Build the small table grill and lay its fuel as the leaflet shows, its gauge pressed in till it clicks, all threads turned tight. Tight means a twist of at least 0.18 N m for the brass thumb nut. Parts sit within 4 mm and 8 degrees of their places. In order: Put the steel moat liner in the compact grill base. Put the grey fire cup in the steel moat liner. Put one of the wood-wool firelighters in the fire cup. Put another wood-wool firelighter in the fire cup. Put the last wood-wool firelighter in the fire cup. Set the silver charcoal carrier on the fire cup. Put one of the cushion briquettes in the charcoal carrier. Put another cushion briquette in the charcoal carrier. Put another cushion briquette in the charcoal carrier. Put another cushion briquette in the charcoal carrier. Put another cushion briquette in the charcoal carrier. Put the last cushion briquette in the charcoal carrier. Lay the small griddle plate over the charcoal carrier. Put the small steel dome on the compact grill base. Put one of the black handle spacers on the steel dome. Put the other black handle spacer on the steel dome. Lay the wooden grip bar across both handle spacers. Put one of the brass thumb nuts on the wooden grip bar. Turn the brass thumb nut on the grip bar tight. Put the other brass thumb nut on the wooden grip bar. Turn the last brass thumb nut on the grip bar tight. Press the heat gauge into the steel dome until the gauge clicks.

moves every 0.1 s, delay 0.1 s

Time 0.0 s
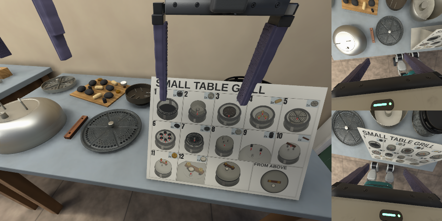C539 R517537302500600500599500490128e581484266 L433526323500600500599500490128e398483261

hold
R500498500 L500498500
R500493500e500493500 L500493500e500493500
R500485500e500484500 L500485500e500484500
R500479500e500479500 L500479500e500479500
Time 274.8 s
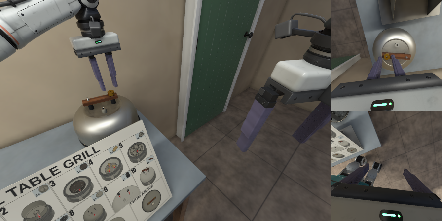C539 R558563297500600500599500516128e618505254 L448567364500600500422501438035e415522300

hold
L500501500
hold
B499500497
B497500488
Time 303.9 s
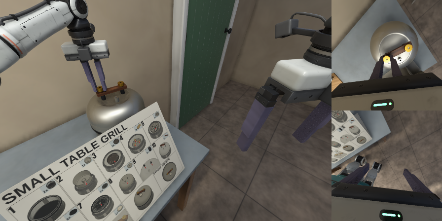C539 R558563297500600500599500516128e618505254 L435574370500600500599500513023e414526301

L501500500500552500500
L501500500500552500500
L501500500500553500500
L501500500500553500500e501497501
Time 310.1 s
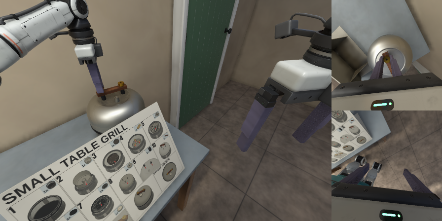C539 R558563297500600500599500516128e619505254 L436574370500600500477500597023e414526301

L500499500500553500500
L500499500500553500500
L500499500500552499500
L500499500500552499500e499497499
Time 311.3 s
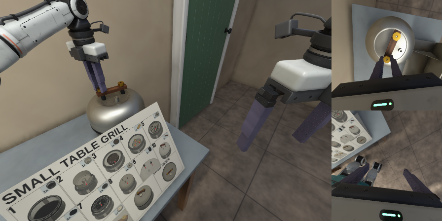C539 R558563297500600500599500516128e618505254 L436574370500600500585500447023e414526301

L500499500500553500500
L500499500499553500500
L500499500499552500500e503497500
L500499499500552500500
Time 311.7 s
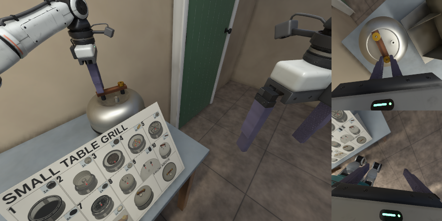C539 R558563297500600500599500516128e619505254 L435574370500600500523500403023e414527301

L500499499500553500500
L500499500500553500500
L501499500500552500500
L501499500500552500500e501497500
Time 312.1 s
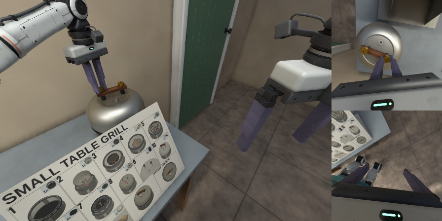C539 R558563297500600500599500516128e619505254 L435575370500600500447500415023e414526301

L501499500500553500500
L500499500500553500500
L500499500500552500500
L500499500500549500511
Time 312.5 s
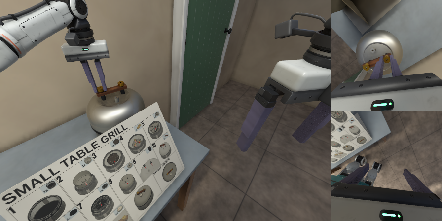C539 R558563297500600500599500516128e619505254 L435574370500600500403500477023e414526301

L501499500500531500500
hold
hold
hold
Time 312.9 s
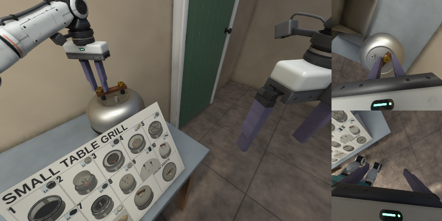C539 R558563297500600500599500516128e618505254 L436574370500600500401500514034e414526301

hold
hold
L499500500500479500500e500495500
L499500500500457500500
L500500500500448500500
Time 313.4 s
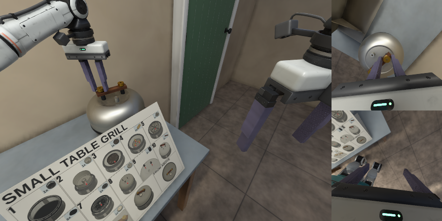C539 R558563297500600500599500516128e618505254 L435574370500600500400500492034e414526301

L501500500500448500500
L500500500500448500500
L500500499500447500500
L500500499499447500500e502498501
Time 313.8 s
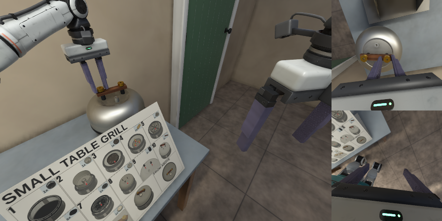C539 R558563297500600500599500516128e618505254 L436574370500600500435500424034e414526301

L500500500499448500500
L500500500500448500500
L500501500500448500500
L499500500500447500500e499498499
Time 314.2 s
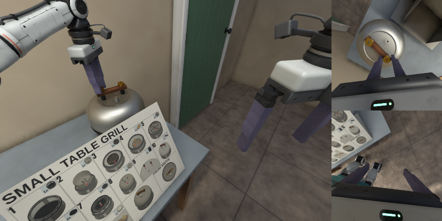C539 R558563297500600500599500516128e618505254 L436574370500600500507500400034e414526301

L500500500500447501500
L500499500500448500500
L501500500500448500500
L500501500500448500500
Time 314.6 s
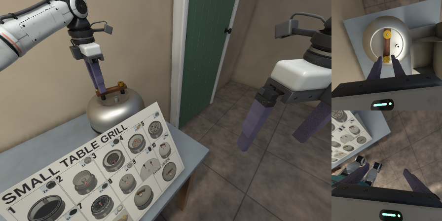C539 R558563297500600500599500516128e618505254 L435574370500600500576500435034e414526301

L500500500500448500500e500498500
L499500500500447500500
L500499500500447500500
L500501500500448500500
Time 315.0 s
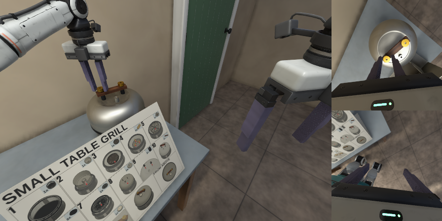C539 R558563297500600500599500516128e618505254 L435574370500600500600500508034e414526301

L500500500500448500500
L500500499500448500500e499497499
L501500500500448500500
L500500500500447500500
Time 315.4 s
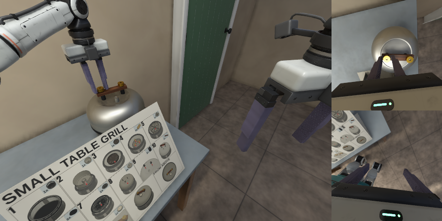C539 R558563297500600500599500516128e618505254 L436574370499600500565500576034e414526301

L500500500500447499500
L499500500500448500500
L500500500500448500500
L501500500500448500500e499498499
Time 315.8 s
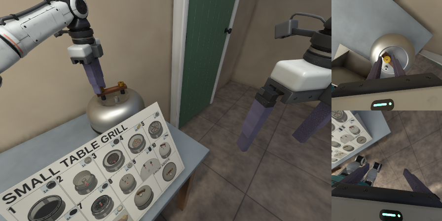C539 R558563297500600500599500516128e619505254 L436574370500600499492500600034e415526301

L500500500500451500500
L499499500500469500500
L500500500500489500500
hold
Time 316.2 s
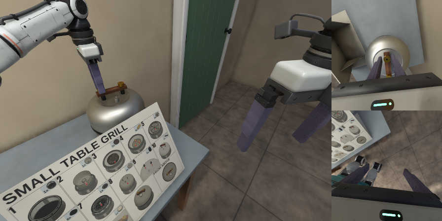C539 R558563297500600500599500516128e619505254 L436574370500600500440501580034e414526301

L500500500500501500482
hold
L500500500500500500500
hold
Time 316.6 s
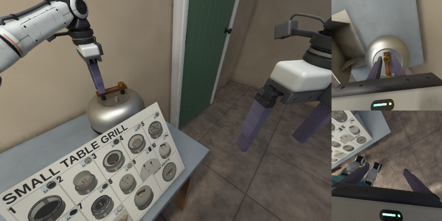C539 R558563297500600500599500516128e619505254 L436574370500600500440501580034e414526301

hold
hold
L500500500500504500500
L500500500500522500500
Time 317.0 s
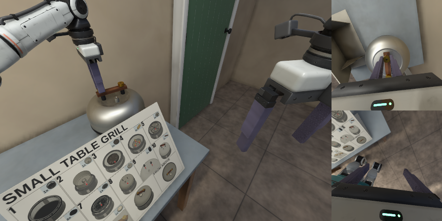C539 R558563297500600500599500516128e619505254 L436574370500600500440500580023e414526301

L500500500500541500490
L500500500500550500500
L500500500500552500500
L500500500500553500500e499497498
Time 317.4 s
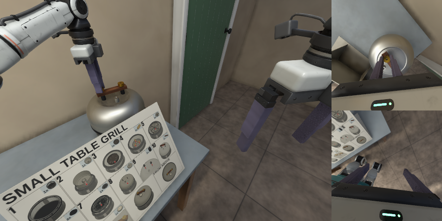C539 R558563297500600500599500516128e619505254 L435574370500600500496500600023e414527301

L500500500500553500500
L500500500500552500500
L500500500500552500500
L500500500500553500500
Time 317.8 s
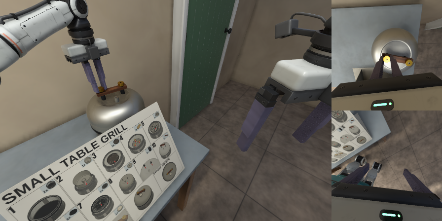C539 R558563297500600500599500516128e618505254 L436574370500600500568500573023e414526301

L500500500500553500500
L500500500500552500500e499497499
L500500500500552500500
L500500500500553500500
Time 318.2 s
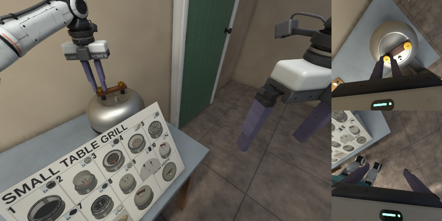C539 R558563297500600500599500516128e618505254 L435574370500600500600500503023e414526301

L500500500500553500500
L500500500499552500500
L500500500499552500500
L501500500500552500500e499497499
